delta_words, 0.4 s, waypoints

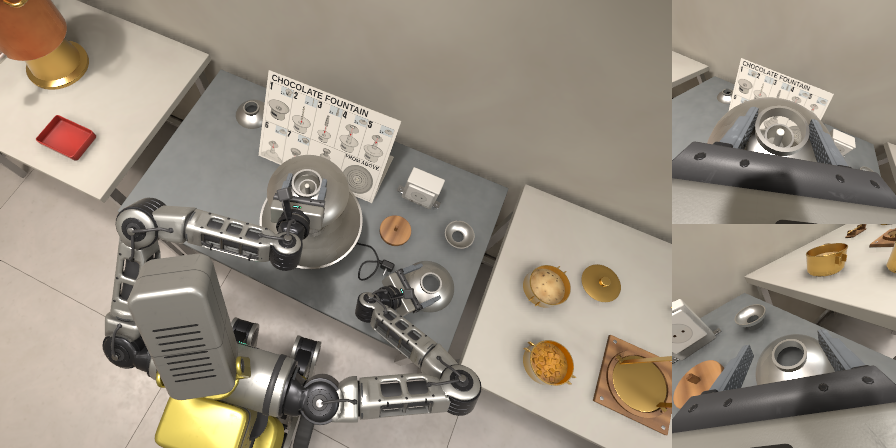R 269 1166 269, 84 38 40, 43 0 -90, 91. L -58 876 438, 15 37 92, 99 0 -17, 70. Base. Camera 1263, 1 93 36, 100 -1 0

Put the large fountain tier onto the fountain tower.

R right 0 L left 1 down 105 tipaway 0 close 10 B500500500
